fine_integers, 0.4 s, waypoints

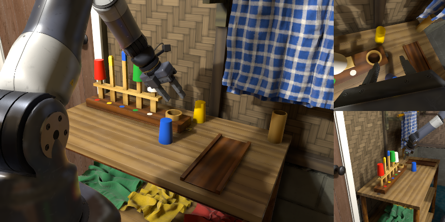R 634 64 138, 43 -41 -80, -14 -91 40, 59. Base. Camera -135 -358 466, 79 46 -40, 51 -86 2
63408,6395,13822,26337,-539,6436,5897,0,0,0

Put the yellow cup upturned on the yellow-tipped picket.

76991,2474,9865,28578,-6495,7617,5897,-3,-1,2
